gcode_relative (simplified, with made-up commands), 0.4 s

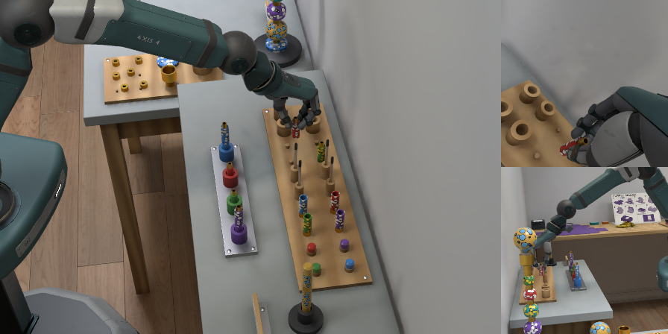R 581 312 90, 1 0 -100, 87 49 1, 7, tips 15 35 125, 24 58 125, 6 57 125. Base. Camera 835 -831 1210, -20 65 -73, 96 27 -2

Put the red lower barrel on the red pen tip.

G91 G1 X-56.4 Y-57.3 Z21.2 A0.1 B0.3 C-2.6 S0.0
M100 (thumb) 0.3 3.5 -1.7
M100 (index) -0.3 -1.3 -0.7
M100 (middle) -0.5 -1.4 -1.5
